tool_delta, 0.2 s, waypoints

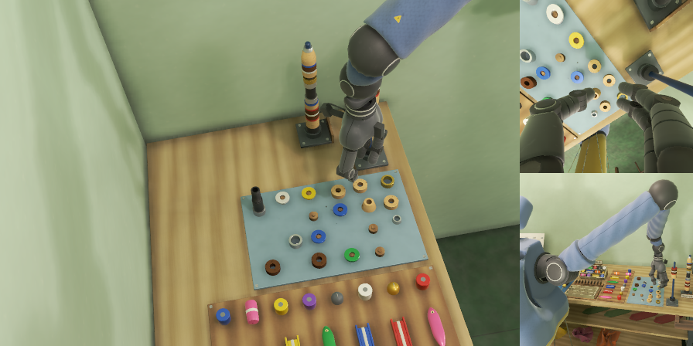R 96 1118 840, 1 100 1, 56 -2 83, 38, tips 0 -31 176, 15 29 178, -15 29 178. Base. Camera 1220, -9 80 60, 99 11 0

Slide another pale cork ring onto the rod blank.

R501503523501500484499t500501500i500499500m500500500 B500500500
